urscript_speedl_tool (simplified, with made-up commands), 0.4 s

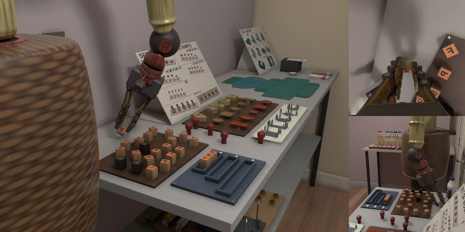R -144 347 960, -43 89 15, 89 45 -10, 19. Camera 395, 0 32 95, 100 -1 0

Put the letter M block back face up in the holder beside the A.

speedl(in_tool([0.012, 0.005, 0.003, -0.17, -0.36, 1.40]), a=5)
rq_move(232)
